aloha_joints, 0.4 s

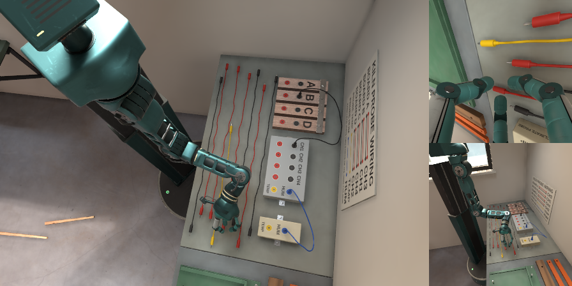R joints -20 -2 88 -68 -98 -61, 409 -72 67, 32 -46 -83, 13 89 -44, 23, tips 0 -19 152, 17 10 153, -17 10 153. Torso joints 791. Base. Camera 550 -42 1247, -33 15 -93, 70 70 -14
[-0.349, -0.033, 1.528, -1.189, -1.712, -1.059, 0.15, 0.000, -0.019, 0.152, 0.017, 0.010, 0.153, -0.017, 0.010, 0.153, 0.791, 0.000, 0.000, 0.000]

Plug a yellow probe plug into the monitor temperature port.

[-0.405, -0.103, 1.312, -1.511, -1.583, -1.124, 0.16, 0.000, -0.019, 0.153, 0.017, 0.010, 0.153, -0.017, 0.009, 0.153, 0.791, 0.000, 0.000, 0.000]
